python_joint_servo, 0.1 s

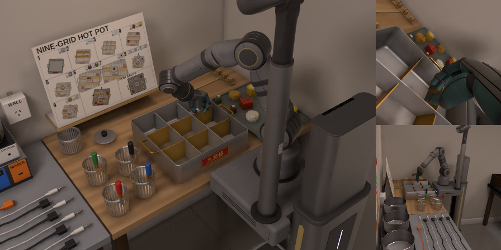R joints -21 16 10 111 -36 83 137, 386 65 123, -4 -9 -100, -3 -100 9, 14, tips 13 26 104, 20 53 105, 5 52 105. Torso joints 519. Base. Camera -680 834 1109, 65 -44 -62, -58 -81 -3
arm.servo_j([-0.373, 0.287, 0.167, 1.938, -0.634, 1.442, 2.389])
arm.gripper.move(0.014)
arm.move_thumb(0.013, 0.026, 0.104)
arm.move_index(0.020, 0.053, 0.105)
arm.move_middle(0.005, 0.052, 0.105)
torso.move(0.519)
base.move(0.000, 0.000, 0.000)

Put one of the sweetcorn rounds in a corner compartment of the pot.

arm.servo_j([-0.373, 0.272, 0.168, 1.928, -0.630, 1.465, 2.372])
arm.move_middle(0.005, 0.051, 0.105)
